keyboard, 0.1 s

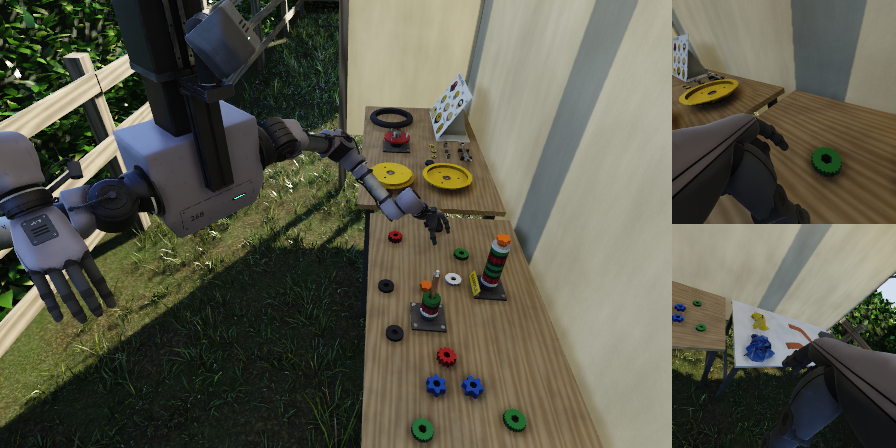R -398 474 443, 0 100 0, 70 0 -71, 96, tips 15 -12 123, 26 105 124, 5 106 125, -16 106 122, -40 102 103. L 395 971 1162, 33 89 -32, -62 -5 -78, 52, tips 15 -1 125, 25 -91 126, 5 -44 74, -11 -40 66, -27 -38 59. Base. Camera 1867, 0 62 79, 100 0 0

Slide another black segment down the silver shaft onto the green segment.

L> f2 w13 q4
